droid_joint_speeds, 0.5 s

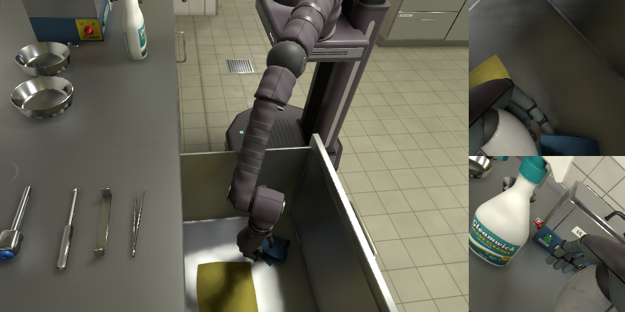R joints -84 53 -52 105 -1 24 45, 555 105 1001, 0 0 -100, 100 0 0, 114, tips 15 -24 137, 21 109 141, 4 109 141, -13 110 136, -28 111 118. L joints 56 80 -19 39 17 42 -67, 295 737 526, -53 0 -85, -85 0 53, 12, tips 15 -20 139, 14 -59 141, 7 -36 73, -9 -33 65, -22 -33 57. Torso joints 513. Camera 512 1206 1444, -14 -67 -73, -99 14 7

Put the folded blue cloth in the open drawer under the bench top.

[0.00, 0.00, 0.00, 0.00, 0.00, 0.00, 0.00, 0.00, 0.000, 0.000, 0.000, 0.000, 0.000, 0.000, 0.000, 0.000, 0.000, 0.000, 0.000, 0.000, 0.000, 0.000, 0.000, 0.00, -0.04, 0.06, 0.02, 0.04, -0.03, -0.05, 0.73, 0.002, 0.003, -0.001, 0.004, 0.005, -0.005, 0.000, 0.003, 0.010, 0.000, 0.004, 0.007, 0.000, -0.001, 0.003, 0.000]
